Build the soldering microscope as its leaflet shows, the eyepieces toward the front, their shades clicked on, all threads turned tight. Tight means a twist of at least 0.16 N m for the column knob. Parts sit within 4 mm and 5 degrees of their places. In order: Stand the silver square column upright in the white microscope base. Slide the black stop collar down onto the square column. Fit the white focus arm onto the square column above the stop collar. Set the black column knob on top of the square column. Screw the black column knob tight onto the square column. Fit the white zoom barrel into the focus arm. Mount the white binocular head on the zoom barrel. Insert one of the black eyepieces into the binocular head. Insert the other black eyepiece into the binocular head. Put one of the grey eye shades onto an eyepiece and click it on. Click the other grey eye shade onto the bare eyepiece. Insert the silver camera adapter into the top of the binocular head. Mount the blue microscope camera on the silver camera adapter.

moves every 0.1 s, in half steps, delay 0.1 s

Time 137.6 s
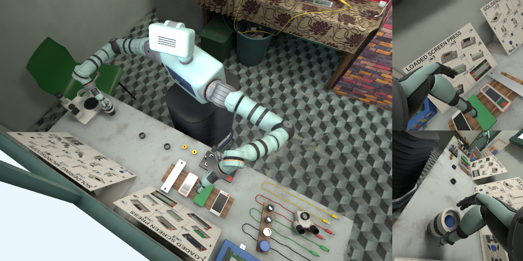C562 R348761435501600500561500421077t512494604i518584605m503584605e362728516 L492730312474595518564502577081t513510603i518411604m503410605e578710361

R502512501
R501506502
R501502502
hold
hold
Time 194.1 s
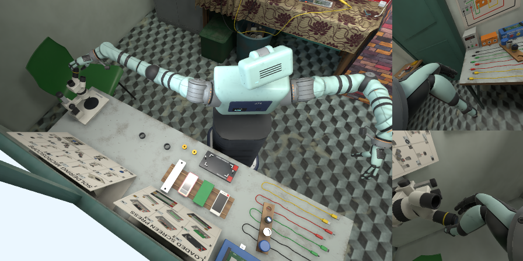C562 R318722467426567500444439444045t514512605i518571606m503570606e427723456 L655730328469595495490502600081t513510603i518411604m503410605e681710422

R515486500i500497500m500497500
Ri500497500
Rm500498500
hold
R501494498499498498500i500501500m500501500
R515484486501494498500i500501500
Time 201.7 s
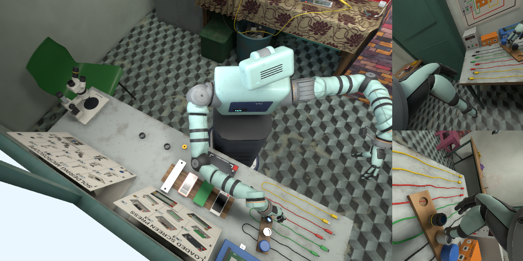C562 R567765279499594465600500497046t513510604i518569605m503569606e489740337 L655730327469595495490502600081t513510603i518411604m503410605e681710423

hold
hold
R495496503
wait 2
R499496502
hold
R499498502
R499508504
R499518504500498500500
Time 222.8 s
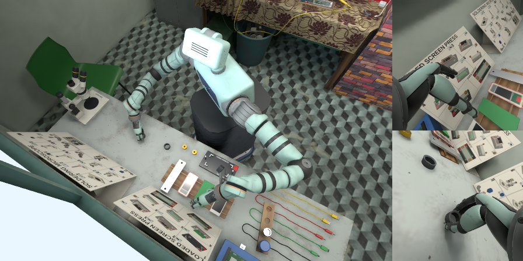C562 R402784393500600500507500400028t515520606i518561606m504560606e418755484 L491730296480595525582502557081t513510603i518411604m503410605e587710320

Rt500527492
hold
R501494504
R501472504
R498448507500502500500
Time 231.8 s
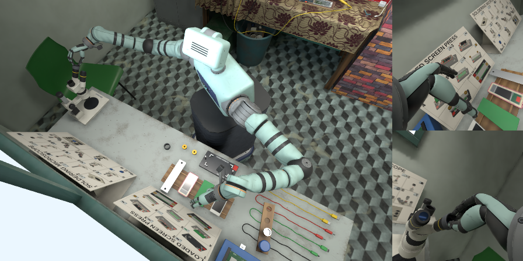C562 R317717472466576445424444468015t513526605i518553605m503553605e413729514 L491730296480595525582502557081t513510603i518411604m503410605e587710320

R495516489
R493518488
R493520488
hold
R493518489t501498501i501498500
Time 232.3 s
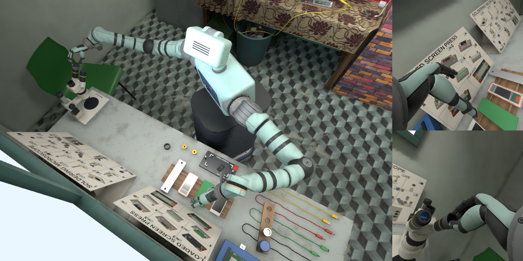C562 R317718472466576444424443469014t512527604i517555606m503553605e413730513 L492730297480595524582503557081t513510603i518411604m503410605e587710319

R497508497t502497501
R501496504
R506486509i500497499
R512478513t501497500
R512478515t500499500i499500500
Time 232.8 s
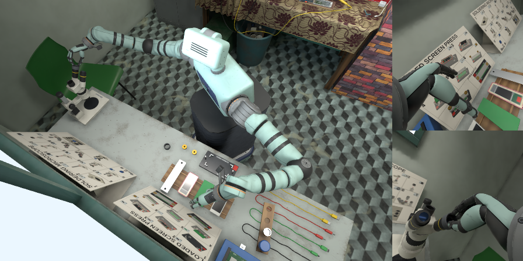C562 R317717472467577445423444468015t513525605i518552605m503553605e413729514 L491730296480595525582502557081t513510603i518411604m503410605e587710319

R509486510t499501500
hold
hold
hold
hold
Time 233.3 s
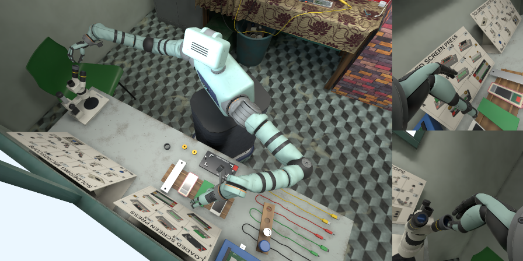C562 R318715474467576445424444468015t513525605i517553605m503553605e414728516 L491730296480595525582502557081t513510603i518411604m503410605e587710320

hold
hold
hold
R504498501
hold
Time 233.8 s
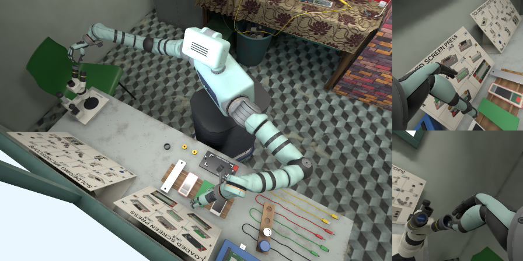C562 R318715474467576445424444468015t513525605i517553605m503553605e414728516 L491730296480595525582502557081t513510603i518411604m503410605e587710320

hold
R521486503504496499500t500498500i500502500m500502500
R546478500507492496500t500493500i500508500m500507500
R568486482509486495500t500487500i500513500m500513500
R580502460513482494500t500483500i500517500m500517500
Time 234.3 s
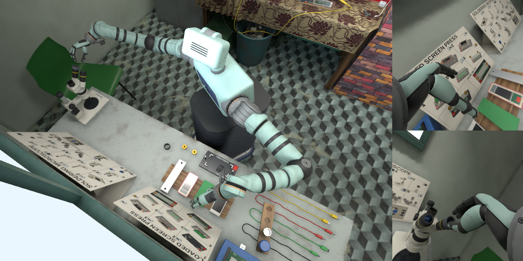C562 R325712473470579446424446463022t513522605i517557606m503557605e416727519 L491730296480595525582502557081t513510603i518411604m503410605e587710320

R583514447515480494500t500486500i500513500
R582520441515480494500e514512515
R581524437513482494500
R580526435513482494500
R578526436514482496500m500501500
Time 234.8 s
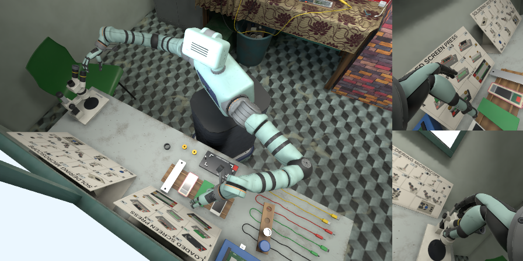C562 R347718458482587454430456445053t513506605i518572606m503572605e421730526 L491730296480595525582502557081t513510603i518411604m503410605e587710320

R576528434514482496500
R576530434513482494500e495506491
R576530434511484495500
R575530432512484497500
R575530432512484497500
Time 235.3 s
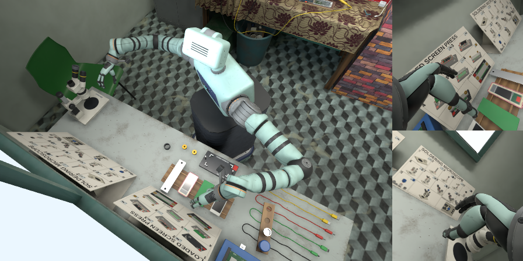C562 R366726441490592462437465431054t513506605i518572606m503573605e422730526 L491730296480595525582502557081t513510603i518411604m503410605e587710320

R575530432512484497500e482508470
R573532433512484497500e478510463
R573532433510486497500e476512457
R574532435510486499500e476516450
R574532435510486499500e477516444
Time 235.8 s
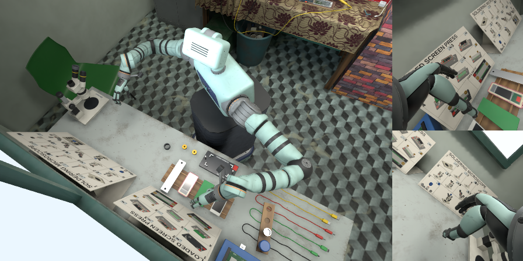C562 R388737421497596473448476418054t513506605i518572606m503573605e416732518 L491730296480595525582502557081t513510603i518411604m503410605e587710320

R572534435510488499500e479516437
R572534435510488499500e481518430
R574534437510488499500e484520426
R572536437510488499500e488522423
R570538438510488499500e493524419
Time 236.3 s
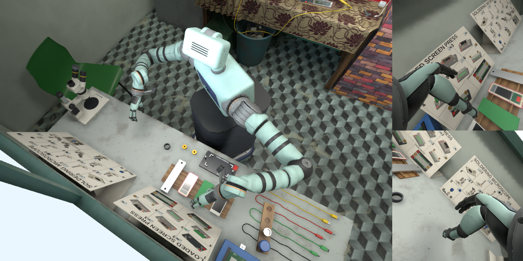C562 R408747402499599484458485411054t513506605i518572606m503573605e411736500 L491730296480595525582502557081t513510603i518411604m503410605e587710320

R571538440510488499500e499524419
R571540442510488499500
R572542444508490500500
R569544447508492500500
R560542455506492500500
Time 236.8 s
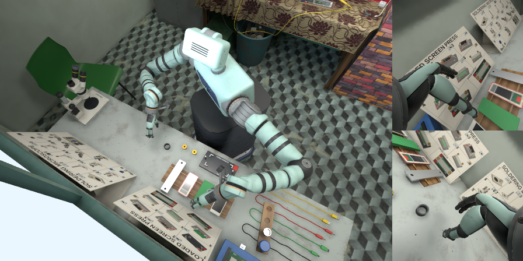C562 R428760385500600494467495406054t513506605i518572606m503573605e411743477 L491730296480595525582502557081t513510603i518411604m503410605e587710320

R554540463506492500500
R542538472504494501500
R530532480502496501500
R518524489
R510518497
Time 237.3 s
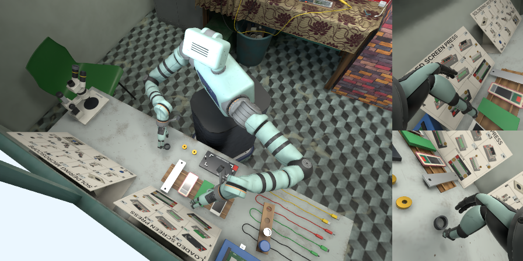C562 R440771376500600500472500404054t513506605i518572606m503573605e416748464 L491730296480595525582502557081t513510603i518411604m503410605e587710320

R504510501500500500500
R502502501
hold
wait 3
R499498502
hold
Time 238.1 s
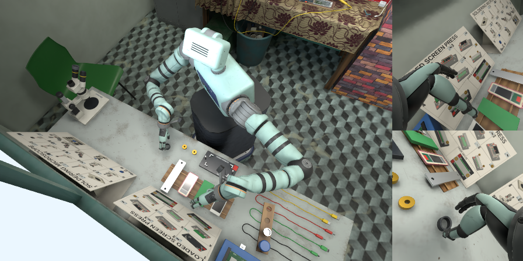C562 R440774375500600500473500404054t513506605i518572606m503573605e417750463 L491730296480595525582502557081t513510603i518411604m503410605e587710320

R499496502
hold
hold
R501508504
R501518504
R501524502
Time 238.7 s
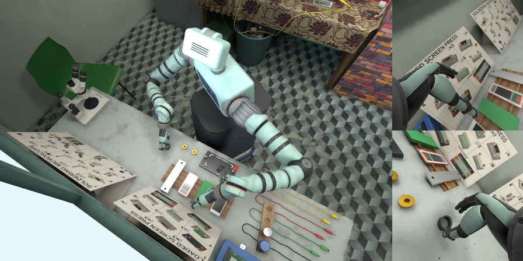C562 R440775376500600500472500404054t513506605i518572606m503573605e418750464 L491730296480595525582502557081t513510603i518411604m503410605e587710320

R501528502
R501526502
R501522502
R501514504
R501506504
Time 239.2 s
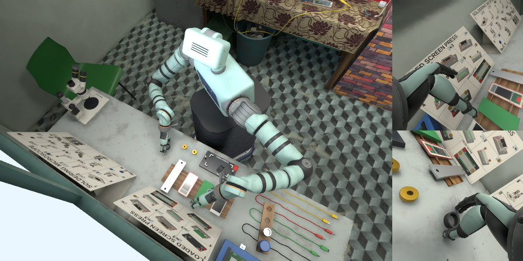C562 R440783376500600500472500404054t513506605i518572606m503573605e420754466 L491730296480595525582502557081t513510603i518411604m503410605e587710320

R501502502
hold
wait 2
Rt502512500i500488500m500487500
Rt502519500i500485500m500485500
Rm500486500
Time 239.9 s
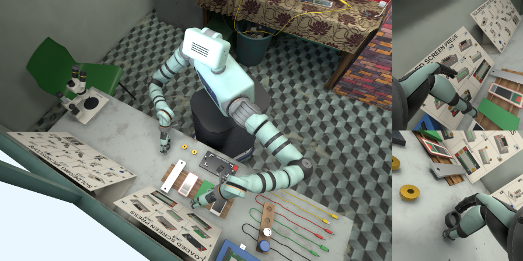C562 R440784376500600500472500404050t513507605i517570606m503571606e420755466 L491730296480595525582502557081t513510603i518411604m503410605e587710320

hold
Rt501513498i500492499m500494499
Rt502519496i500491498m501493498
Rt502522495
Rt501524494
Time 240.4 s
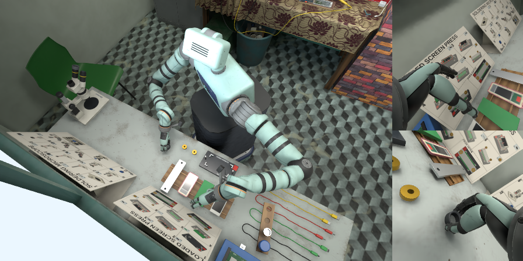C562 R440783376500600500472500404029t515518606i518561606m503560606e420755466 L491730296480595525582502557081t513510603i518411604m503410605e587710320

Rt500525493
Rt499525493m500493498
hold
hold
R499474504
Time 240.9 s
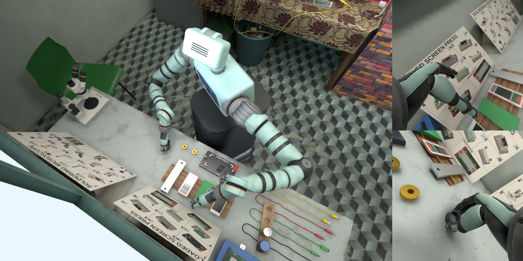C562 R440783376500600500472500404028t515522606i518563606m503562606e420755466 L491730296480595525582502557081t513510603i518411604m503410605e587710320

R490448511
R467440532
R446444554
R434446563
R429448567
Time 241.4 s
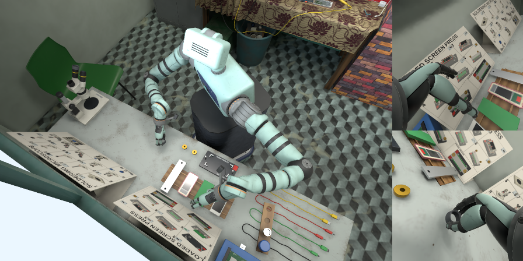C562 R433772382500600500472500404028t514522606i518563606m503563607e414748472 L491730296480595525582502557081t513510603i518411604m503410605e587710320

R429450569498498501500e481466577
R429452569
R427452569498500501500
R427452569496502501500
R429454569494500502500
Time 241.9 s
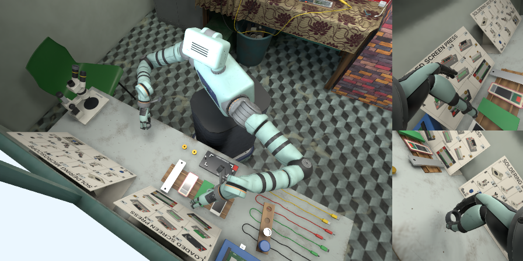C562 R413759400499600498473498404028t514522606i518563606m503563607e409737494 L491730296480595525582502557081t513510603i518411604m503410605e587710320

R429454569494500502500e510470570
R427454569494502502500e515472562
R429454569492500502500e515472558
R429454569493500504500e518474553
R429454569491502505500e518480545
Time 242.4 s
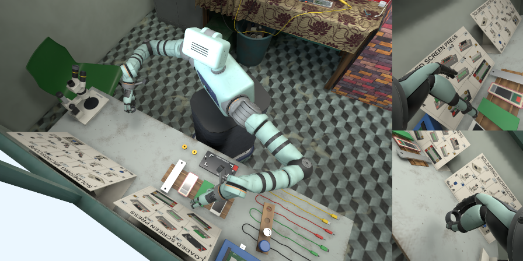C562 R393746419498600491473491404028t514522606i518563606m503563607e413728514 L491730296480595525582502557081t513510603i518411604m503410605e587710320

R429454569489502505500e519484539
R429456569489500505500e516488531
R429454569487502506500e514490523
R431454568485502506500e510496516
R431454566486502508500e506500509
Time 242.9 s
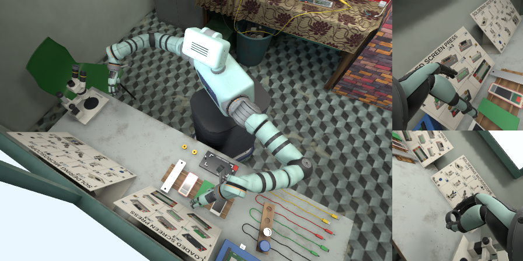C562 R373734438493598480473479406028t514522606i518563606m503563607e418724524 L491730296480595525582502557081t513510603i518411604m503410605e587710320

R429456567484502510500
R428456565482504511500
R428456565480504511500
R428458563479504514500
R427460561477504516500
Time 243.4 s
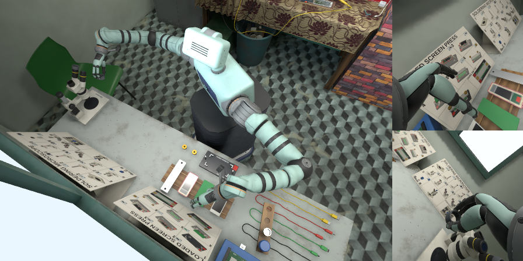C562 R352721456485592463474460412028t514522606i518563606m503563607e419724525 L491730296480595525582502557081t513510603i518411604m503410605e587710320

R431466553476506517500
R436476540478506518500
R447494520483504515500
R461512500489504511500
R476518488
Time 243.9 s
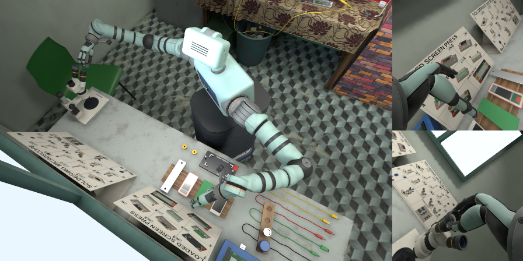C562 R334714468470578446479439424028t514522606i518563606m503563607e414725517 L491730296480595525582502557081t513510603i518411604m503410605e587710320

R490516486
R497508490
R501502496
hold
hold
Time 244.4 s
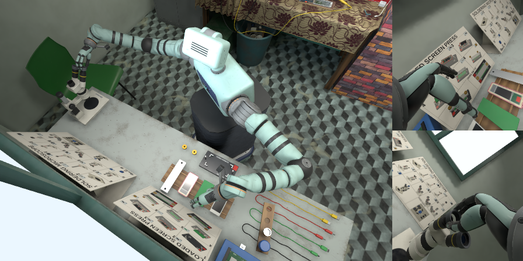C562 R330718465467577444480437425028t514522606i518563606m503563607e412727514 L491730296480595525582502557081t513510603i518411604m503410605e587710320

hold
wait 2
R504498499
hold
R504496501
hold
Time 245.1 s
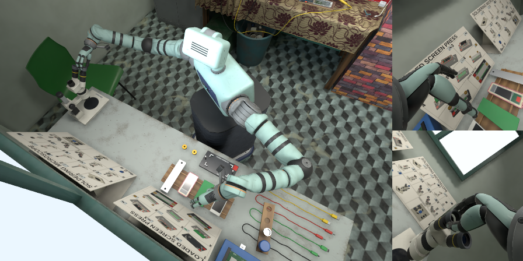C562 R330718465467577445480437425028t514522606i518563606m503563607e413727514 L491730296480595525582502557081t513510603i518411604m503410605e587710320

hold
R502502499499502502500
R502504499497502505500
R502502501499502504500
hold
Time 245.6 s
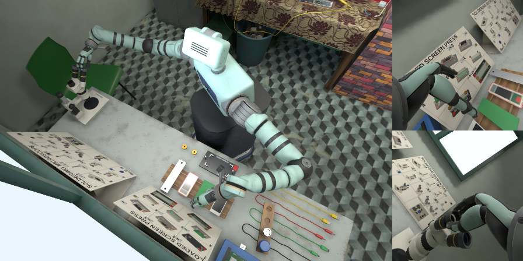C562 R330719465465575444480436426028t514522606i518563606m503563607e413729514 L491730296480595525582502557081t513510603i518411604m503410605e587710320

R502498499
hold
hold
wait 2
R501498502499500502500
R499502498
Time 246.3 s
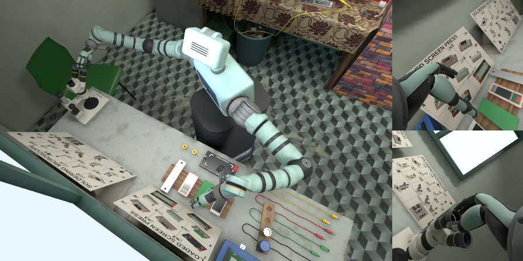C562 R330719465464575445480436426028t514522606i518563606m503563607e413729514 L491730296480595525582502557081t513510603i518411604m503410605e587710320

R498506494500500500500
R498506494
R498504494
hold
hold
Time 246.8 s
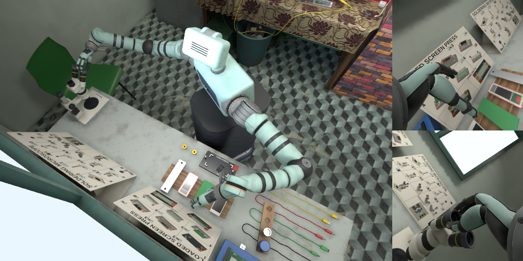C562 R329721463464575444480436426028t514522606i518563606m503563607e413730513 L491730296480595525582502557081t513510603i518411604m503410605e587710320

hold
Rt498503499i499492499m501493498
R502498501t499501500i500497500m500498500
R502496501t500499500i500501500m500501500
R501496504i500502500m500502500
R503490505499500498500t501500500i500503500m500503500
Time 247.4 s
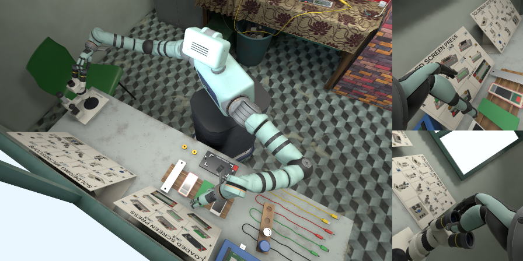C562 R329721463464575444480436426031t514519606i519564606m503563607e413730513 L491730296480595525582502557081t513510603i518411604m503410605e587710320

R506482509501498498500t500499500i500503500m500503500
R509478510501496498500t500494499i500505499m500505499
R508478508499498496500t499490499i500506499m500506499
R505486505t499492499i499503499m501502499
Rt499496499i499499500m501499499
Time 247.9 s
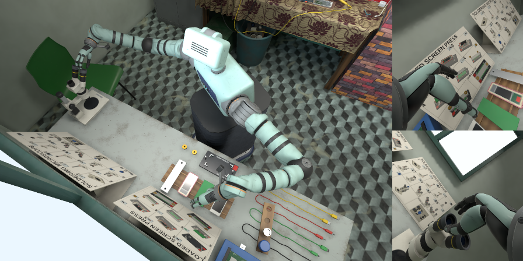C562 R330717465467576444480436425041t514515605i519569606m503569606e413727514 L491730296480595525582502557081t513510603i518411604m503410605e587710320

Ri499496500m500497499
Rt500501500m500498500
Rt500503500i500498500m500497500
Rt500509500i500494500m500493500
Rt500512500i500488500m500488500
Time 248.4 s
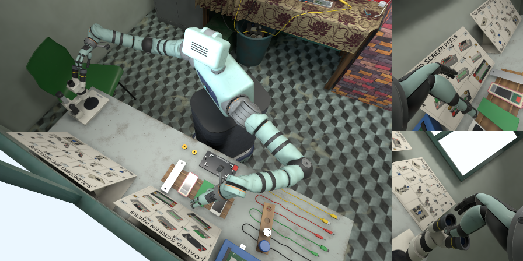C562 R330717465467576444480436426041t513513605i518567605m503566605e413727514 L491730296480595525582502557081t513510603i518411604m503410605e587710320

Rt500511500i500488500m500488500
Rt500504499i500497499m500498499
Rt501517495i500489497m500494498
Rt499502500i500497500m500498500
Rt501511497i500491498m500494499
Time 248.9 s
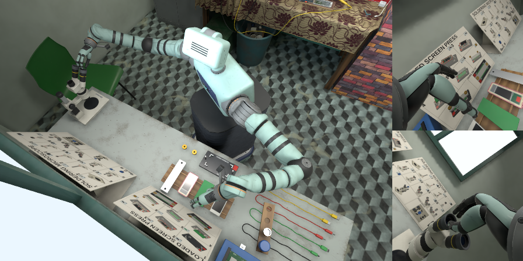C562 R330717465467576444480436426012t513529603i518553604m503555604e413727514 L491730296480595525582502557081t513510603i518411604m503410605e587710320

Rt499494502i500503501m500500501
Rt500505498i500497499m500498499
Rt499494502i500504502m500501501
Ri500502501
R502498499
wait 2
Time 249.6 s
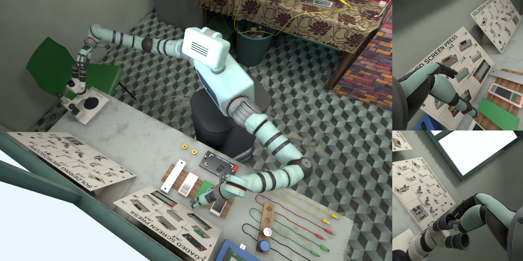C562 R330717465467576444480436426013t513527604i518553605m503553605e413727514 L491730296480595525582502557081t513510603i518411604m503410605e587710320

hold
R502498499
R500500500
R499500498
R499504496
R498508494
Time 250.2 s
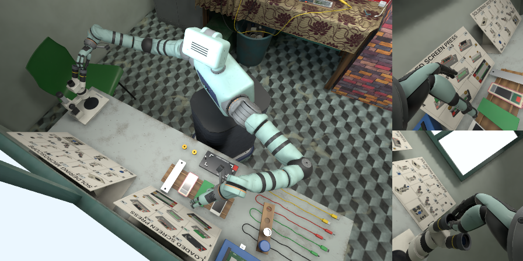C562 R330718465467576444480436426014t512526605i518553605m503553605e412727514 L491730296480595525582502557081t513510603i518411604m503410605e587710320

R498512492
R495516489502500499500
R491518490
R491520490t500498500
Rm500501501
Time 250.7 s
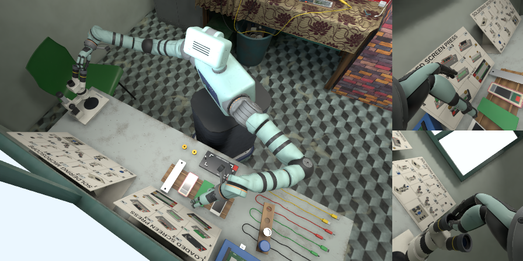C562 R330718463467575444480436426013t513527604i518553605m503552604e412728512 L492730296480595525582503557081t513510603i518411604m503410605e587710319

R492518494t500498500i500501501m500502501
R494508502
R501498510m500502502
R506486515t500498501
R509478516m500501501
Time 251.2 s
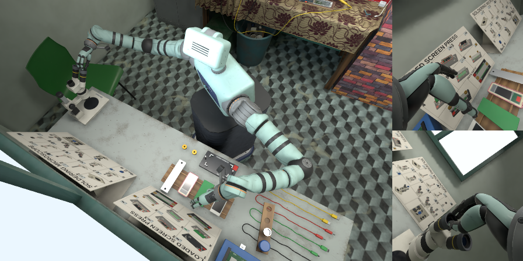C562 R330718464467576444480437425015t513526604i518554606m503554606e412728513 L491730296480595525582502557081t513510603i518411604m503410605e587710319

R510478514m500500499
R510486508t500501500m500499499
hold
hold
hold
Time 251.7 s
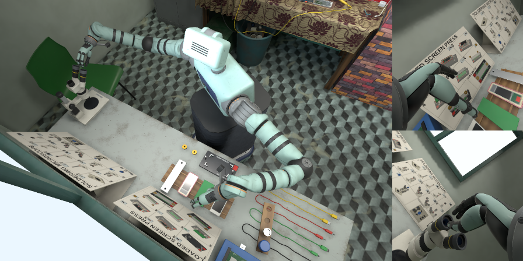C562 R331715466467576444480437425016t513525605i518554606m503553605e413726515 L492730296480595525582502557081t513510603i518411604m503410605e587710320

R501498502
R504494501
R521482494501500502500
R538474486502500506500
R556480485500498508500
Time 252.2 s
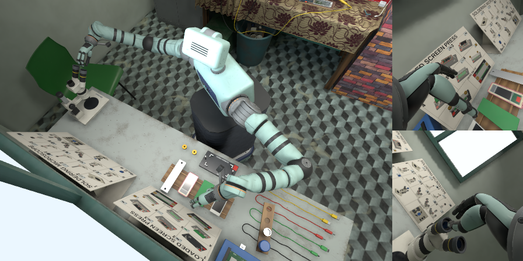C562 R334713465466576445480437425016t513525605i518554606m503553605e414726516 L491730296480595525582502557081t513510603i518411604m503410605e587710320

R567490488498496507500
R563496489491494506500
R549496489489494505500
R527496493492496502500
hold
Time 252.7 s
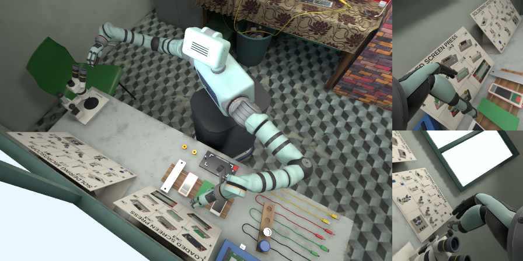C562 R348710462463571440487432428016t513525605i518554606m503553605e422734524 L491730296480595525582502557081t513510603i518411604m503410605e587710320

hold
hold
hold
B501499509
B501498525
B502497542
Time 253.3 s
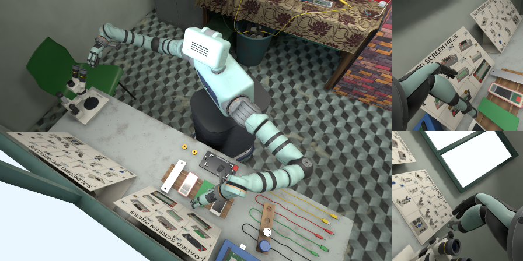C562 R348710460464571439488432428016t513525605i518554606m503553605e421735523 L493730296480595524582502558081t513510603i518411604m503410605e588710320

B503496554
B504495560
B504495561
B503495557
B502496547
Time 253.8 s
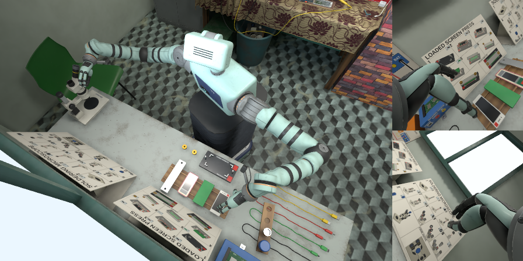C562 R345711424477571433503432427016t513525605i518554606m503553605e404735501 L520730293475595520568502573081t513510603i518411604m503410605e608710336

B502498532
B501499515
B500499511
B500498523
B501496539
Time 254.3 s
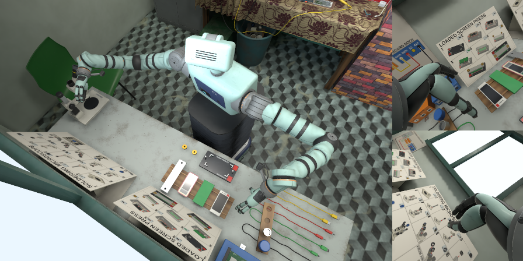C562 R347711405485571431511432428016t513525605i518554606m503553605e396735488 L535730294473595517560502580081t513510603i518411604m503410605e618710347

B502495552
R501498502 B502494560
B502494562
B502495558
B501496548
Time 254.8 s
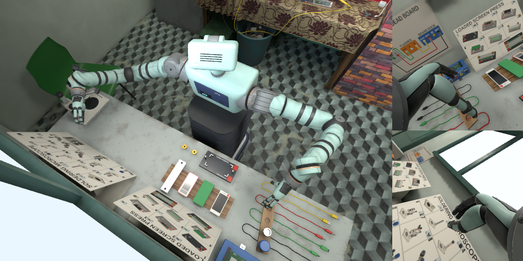C562 R355711372499571429525432431016t513525605i518554606m503553605e387735463 L561730300471595511543502590081t513510603i518411604m503410605e633710369

B500497534
B500498518
B500499511
B499499520
B498497536
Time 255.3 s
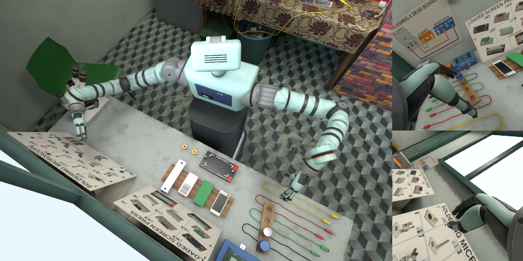C562 R363710354507571430533432435016t513525605i518554606m503553605e384735448 L576730307469595508532502595081t513510603i518411604m503410605e639710383

B497495550
B496495558
B496495561
B496495558
B496496550
